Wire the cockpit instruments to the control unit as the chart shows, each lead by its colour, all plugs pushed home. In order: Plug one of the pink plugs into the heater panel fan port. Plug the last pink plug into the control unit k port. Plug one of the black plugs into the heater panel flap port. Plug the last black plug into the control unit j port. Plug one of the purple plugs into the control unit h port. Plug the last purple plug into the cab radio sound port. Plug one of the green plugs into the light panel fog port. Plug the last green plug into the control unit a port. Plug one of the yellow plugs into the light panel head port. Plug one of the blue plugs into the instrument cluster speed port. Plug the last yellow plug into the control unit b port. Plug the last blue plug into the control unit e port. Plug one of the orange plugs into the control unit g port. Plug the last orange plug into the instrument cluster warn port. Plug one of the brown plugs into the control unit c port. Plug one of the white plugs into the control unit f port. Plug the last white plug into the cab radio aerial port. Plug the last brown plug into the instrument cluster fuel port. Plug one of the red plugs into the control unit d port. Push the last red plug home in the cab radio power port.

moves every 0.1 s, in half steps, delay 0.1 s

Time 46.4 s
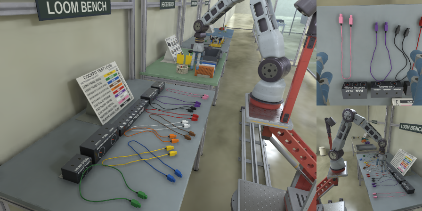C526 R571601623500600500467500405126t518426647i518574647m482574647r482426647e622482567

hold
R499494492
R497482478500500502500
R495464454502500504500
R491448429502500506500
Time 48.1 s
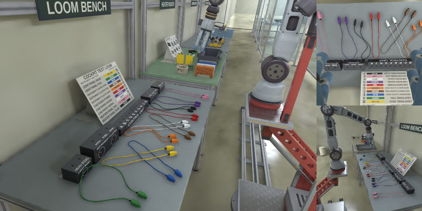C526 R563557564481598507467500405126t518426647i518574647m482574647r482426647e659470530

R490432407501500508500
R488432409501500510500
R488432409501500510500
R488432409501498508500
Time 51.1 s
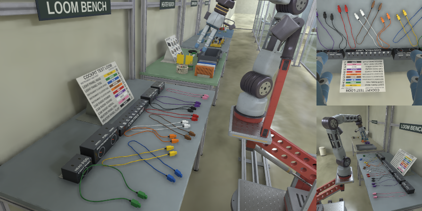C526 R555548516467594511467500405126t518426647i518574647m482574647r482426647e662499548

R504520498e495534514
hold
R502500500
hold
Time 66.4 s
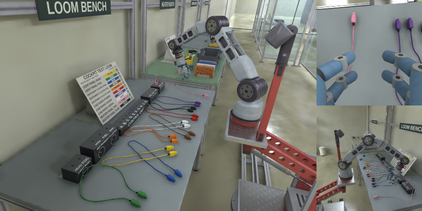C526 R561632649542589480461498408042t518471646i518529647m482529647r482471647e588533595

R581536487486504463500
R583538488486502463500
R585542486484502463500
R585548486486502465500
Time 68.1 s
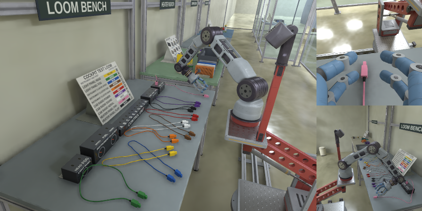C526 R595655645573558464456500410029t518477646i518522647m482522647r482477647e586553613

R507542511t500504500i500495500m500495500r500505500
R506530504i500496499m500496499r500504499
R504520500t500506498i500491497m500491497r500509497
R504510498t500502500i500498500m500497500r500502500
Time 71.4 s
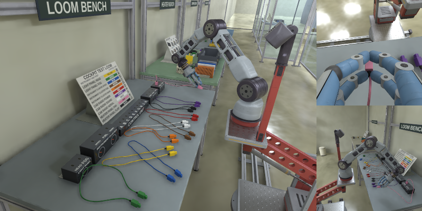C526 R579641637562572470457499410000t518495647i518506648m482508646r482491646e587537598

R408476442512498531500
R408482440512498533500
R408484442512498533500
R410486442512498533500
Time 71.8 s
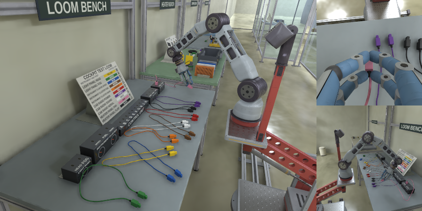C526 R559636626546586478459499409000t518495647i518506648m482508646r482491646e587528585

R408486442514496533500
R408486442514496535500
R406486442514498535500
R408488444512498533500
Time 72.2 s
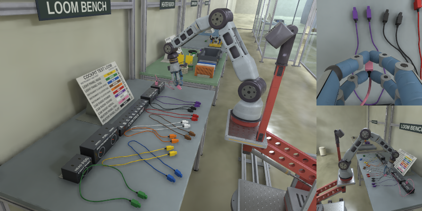C526 R540633614525596488462499407000t518495647i518506648m482508646r482491646e587521574

R406490444512496533500
R405492446512496533500
R403494449512498531500
R401498453512498531500
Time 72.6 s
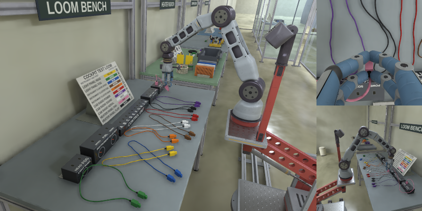C526 R519631603503600497465499407000t518495647i518506648m482508646r482491646e588518565

R401504457512498529500
R400508461510498527500
R402518471508498525500
R407524480509498523500
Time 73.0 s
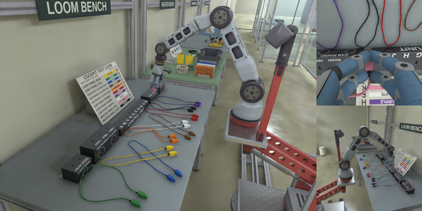C526 R498632594483598506466500406000t518495647i518506648m482508646r482491646e583520560

R424530491505498514500
R444532498503498508500
R464526506
R480518505
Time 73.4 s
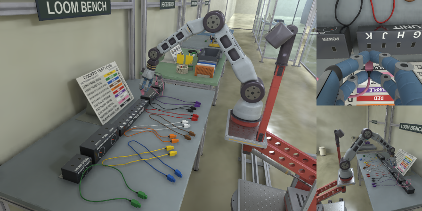C526 R482637591473596509467500406000t518495647i518506648m482508646r482491646e574525559

R492510503
hold
hold
hold
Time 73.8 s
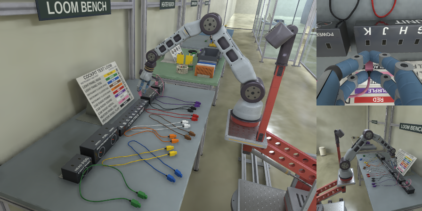C526 R479639592472595510467500405000t518495647i518506648m482508646r482491646e571528560

R508520501500500502500
R514538501502500504500
R516542501
R510530499
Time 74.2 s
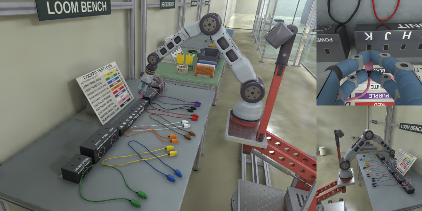C526 R481644592470595510467500405000t518495647i518506648m482508646r482491646e571528560

R504520498
R498512500
R494506502
R490504503
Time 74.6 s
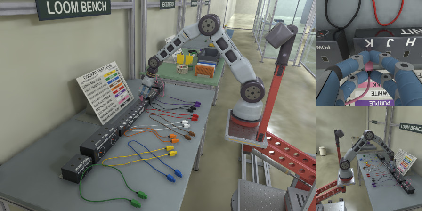C526 R481648592470595510467500405000t518495647i518506648m482508646r482491646e570529561

R490504503
R490506503
R496508502
R500510500
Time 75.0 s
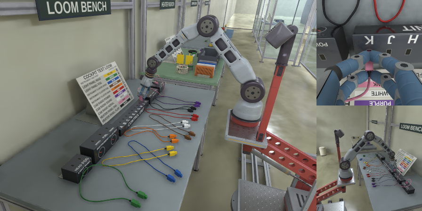C526 R479649592470595510467500405000t518495647i518506648m482508646r482491646e568531561

R510506497
R518502493
R522500493
R520502493
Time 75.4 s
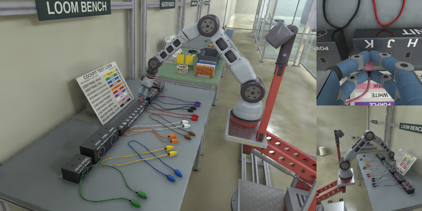C526 R481650592470595510467500405000t518495647i518506648m482508646r482491646e569530561

hold
hold
hold
R502508500
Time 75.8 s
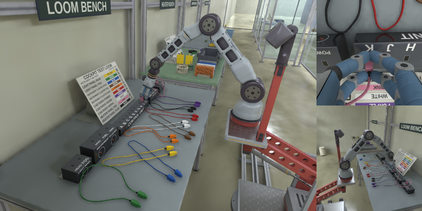C526 R483649591470595510467500405000t518495647i518506648m482508646r482491646e570529561

R502514500
R504520498
R504524498
R504526500
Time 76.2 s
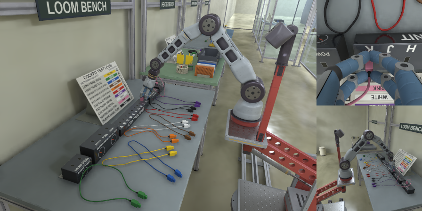C526 R483651591469595511468500405000t518495647i518506648m482508646r482491646e570529561

R502522500
R502522500
Rm500483493
hold
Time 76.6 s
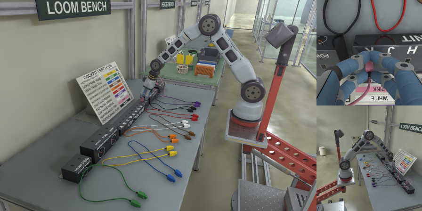C526 R484651591468594511468500405000t518495647i518506648m482509646r482491646e570529561

hold
R500508500
R500498502i500480490r500515493
R500494502t500508495i500486493m500488495r500511495
R500494502t500498498i500498497m500498498r500502499
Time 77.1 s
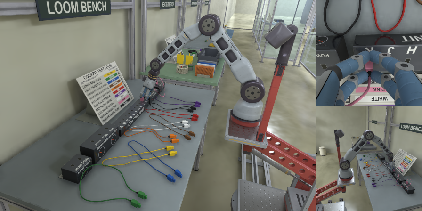C526 R484651591470595510468500405000t518495647i518506648m482509646r482491646e570529561

Rt500492500i500507499m500504500r500496501
Rt500492500i500508500m500505500r500495501
R500496500m500505501r500494501
Ri500504500m500503500r500497500
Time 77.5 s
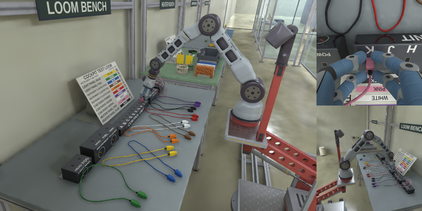C526 R484650591470595510467500405008t518487647i518511647m482513646r482488647e570529561

Rm500501500
hold
R500498498m500499500
R508488497
R518472493
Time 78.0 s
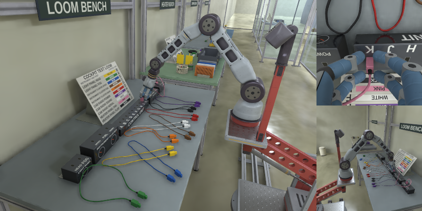C526 R484650591470595510467500405012t518486647i518514646m482515646r482486646e570529561

R537448490495502488500
R551432489488504475500t500498500i500502500m500502500r500498500
R563432490484506469500t500494500i500506500m500506500r500495500
R571446491484506467500t500491500i500509500m500509500r500491500
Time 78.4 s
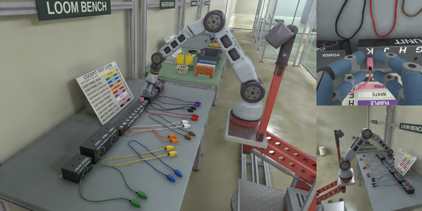C526 R491641589478597507466499406013t518486647i518514646m482514646r482485646e576523559

R575460493482506465500t500490500i500511500m500511500r500489500
R576474497482506463500t500491500i500510500m500510500r500490500
R576486499482506463500t500494500r500493500
R574494501482506463500
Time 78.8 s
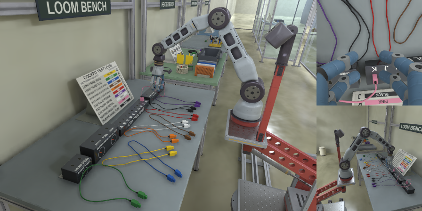C526 R506632587501600496462497408035t518474647i518525646m482525646r482475646e581521560

R574504505482506463500
R574510505482506463500
R574516507482506465500
R574518509484506465500
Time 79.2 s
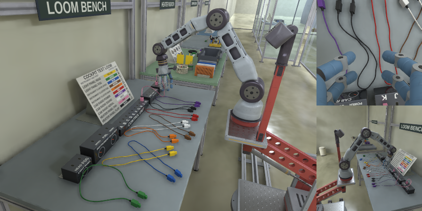C526 R522632587525595483457496410041t518471647i518529646m482529646r482471647e580522564

R572522509484506463500
R574526509482506463500
R573530511482506465500
R577530511484506465500
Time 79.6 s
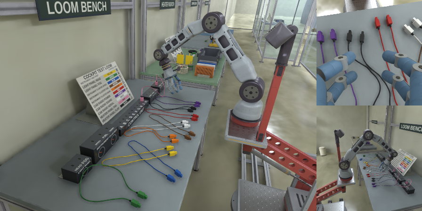C526 R538636588547583471452497412042t518471647i518529646m482529646r482471647e576527570

R577538511484506465500
R577542511484504467500
R567546513486504473500
R553542510489504479500
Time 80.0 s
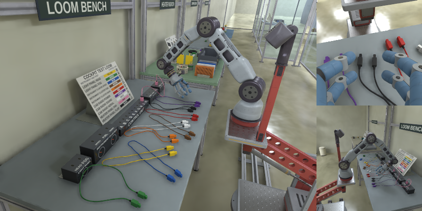C526 R555643590564566460447499415042t518471647i518529646m482529646r482471647e572535579

R534534508495502488500
R520524503
R508512503
hold
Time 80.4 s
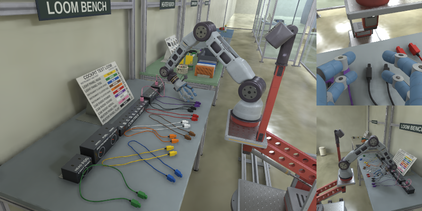C526 R563649592569557455446500416042t518471647i518529646m482529646r482471647e569541585

hold
hold
R498516500500502500500t500504500i500497500m500497500r500503500
R498534502t500507500i500493500m500493500r500507500
R498552502500504500500t500510500i500490500m500490500r500510500
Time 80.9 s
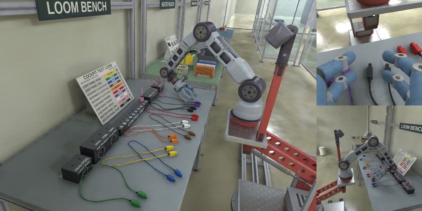C526 R563651592569557455446500416040t518472647i518528646m482528646r482471647e569542585

R500556500500506500500t500505500i500490500m500490500r500510500
R502548500t500505500i500495500m500495500r500505500
R504532498t500505500i500495500m500495500r500505500
R504516496t500505500i500495500m500495500r500505500
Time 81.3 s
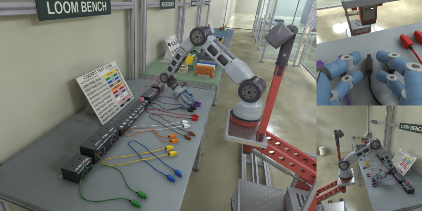C526 R563661592568557453443500418021t518481647i518518647m482518646r482482647e565549589

R504506496t500505500i500495500r500505500
R504500498t500505500i500495500m500495500r500505500
Rt500505500i500495500m500495500r500505500
Rt500505500i500495500m500495500r500505500
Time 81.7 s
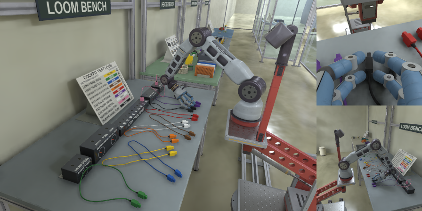C526 R564664591567557453443500418009t518487647i518513647m482513647r482487647e565549589

Rt500505500i500495500m500495500r500505500
Rt500505500i500495500m500499500r500501500
Rt500501499i500498499m500497498r500504498
Rt500504497i500493496m500491496r500509496
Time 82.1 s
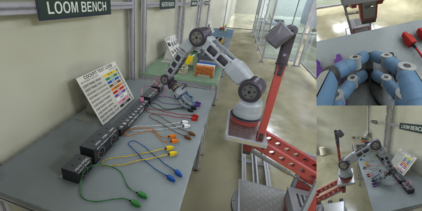C526 R564663591567557453443500418000t518494647i518508647m482510647r482490647e565549589

Rt500508495i500488493m500485493r500515493
Rt500511495i500484492m500481492r500519492
R500498500m500482492r500518492
R498490500
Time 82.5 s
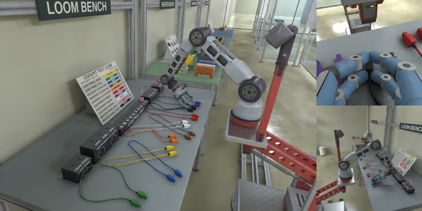C526 R564663591567557453443500418000t518495645i518506645m482509647r482491647e565549589

R496480502
R496470504
R496464504
R496468502
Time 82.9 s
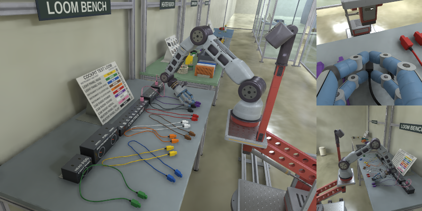C526 R564659592567557453443500418000t518495646i518506645m482509647r482491647e566547588

R496478502
hold
hold
R500500500
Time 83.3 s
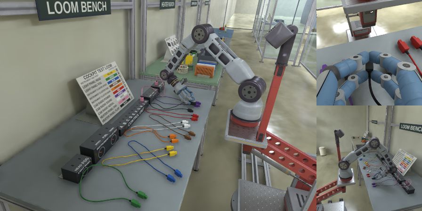C526 R563655592567557453443500418000t518495646i518506645m482509647r482491647e568544587

hold
R500496500
R498484506504498504500
R491466517505498510500
R481446537509496519500
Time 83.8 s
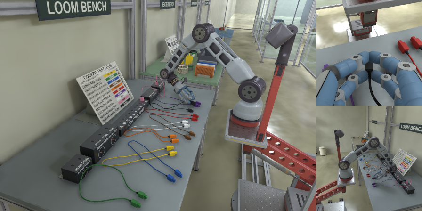C526 R562653593567559455444500417000t518495646i518506645m482509647r482491647e568543587

R470434558512496525500
R463434574516494531500
R460444584516492533500
R460454588518492533500
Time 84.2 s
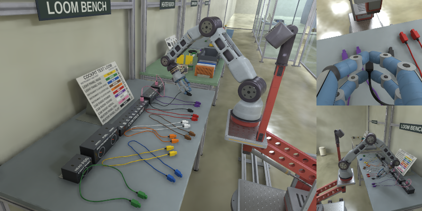C526 R556641606555575463447497415000t518495646i518506645m482509647r482491647e577534584

R460464590518494535500
R460470586518494535500
R462474586518492535500
R462478584520492535500
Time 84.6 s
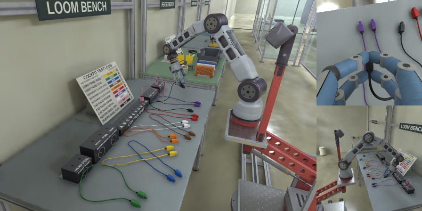C526 R547634625537590475452495412000t518495646i518506645m482509647r482491647e584529585

R460480584520492535500
R458482583520492535500
R456484583518492535500
R452486585518494537500
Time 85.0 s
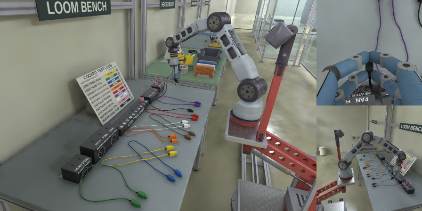C526 R538630643514598489459496409000t518495646i518506645m482509647r482491647e588528587

R446490585518494537500
R440496584520494537500
R432504582520492535500
R429514575518494533500
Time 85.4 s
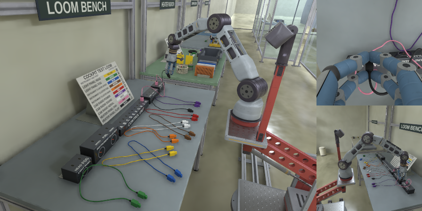C526 R526628661488599502464498407000t518495646i518506645m482509647r482491647e590530592

R428526563514494529500
R437532546511496521500
R450534531505498512500
R467528516
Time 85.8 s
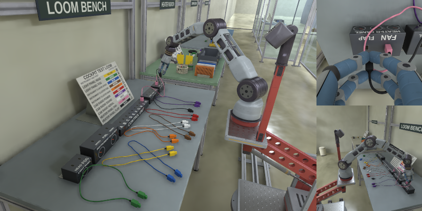C526 R512633673472595510467500405000t518495646i518506645m482509647r482491647e586537598

R479520509
R490510503
hold
hold
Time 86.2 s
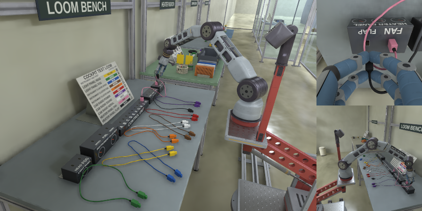C526 R508636675470595510468500405000t518495646i518506645m482509647r482491647e583542601

hold
R509518491503500508500
R515536483505500512500
R513536485505500510500
R505530492
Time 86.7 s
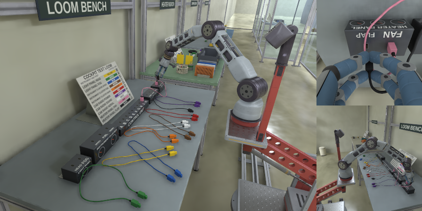C526 R509640673466593512468500405000t518495646i518506645m482509647r482491647e585539600

R500518498
R500512500
R502506502
R504502506
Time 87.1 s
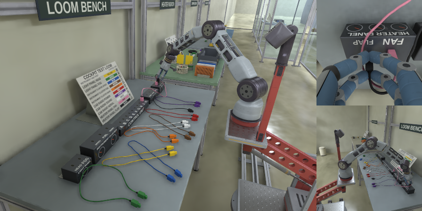C526 R510644672464592513468501405000t518495646i518506645m482509647r482491647e585540600

R503500510
R503500512
R505500514
R507500515
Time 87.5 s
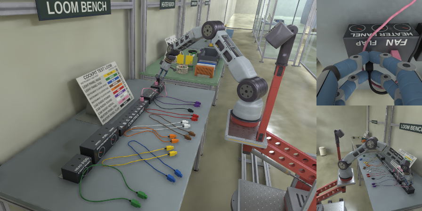C526 R510644674464592513468501405000t518495646i518506645m482509647r482491647e585541601

R507500515
R505500512
hold
hold
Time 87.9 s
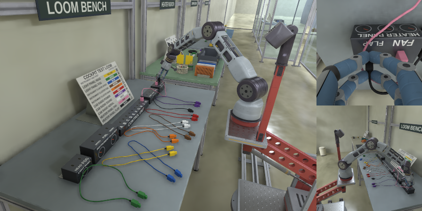C526 R512644677464593513468501405000t518495646i518506645m482509647r482491647e585542603

R497500492
R493500483
R495500482
R501500486
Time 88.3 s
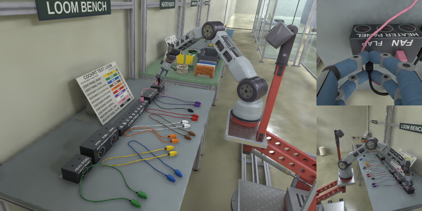C526 R511644675464592513468501405000t518495646i518506645m482509647r482491647e585541602

R501500492
R496502498
R494506502
R494504504
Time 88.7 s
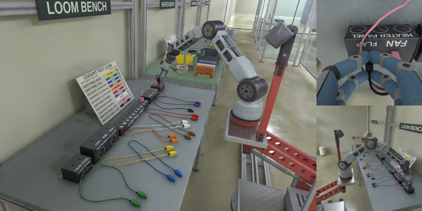C526 R511645673464592513468501405000t518495646i518506645m482509647r482491647e585540601

R492504503
R490506503
R494508502
R500510500
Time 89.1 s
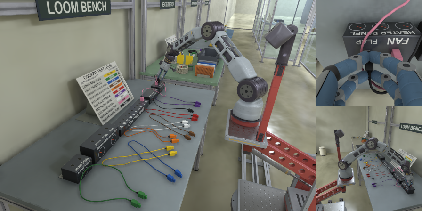C526 R509645674464592513468501405000t518495646i518506645m482509647r482491647e584542602

R510510497
R516510495
R520510493
R517512493
